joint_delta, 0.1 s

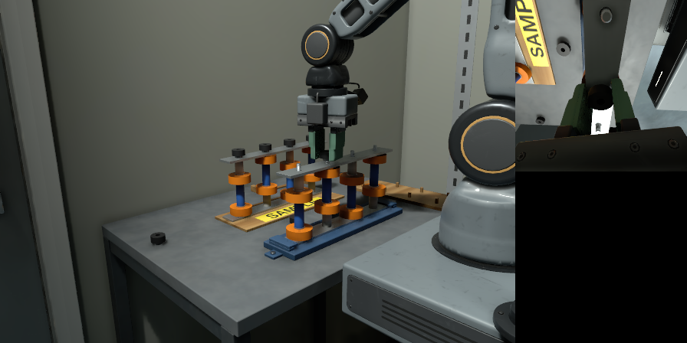R joints -11 -9 136 0 53 87, 333 52 1023, 0 0 -100, -97 -24 0, 26. Torso joints 506. Base. Camera -170 634 1182, 75 -62 -25, -64 -77 -3

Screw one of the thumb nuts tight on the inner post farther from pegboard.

R502501500500500510515 B500500500
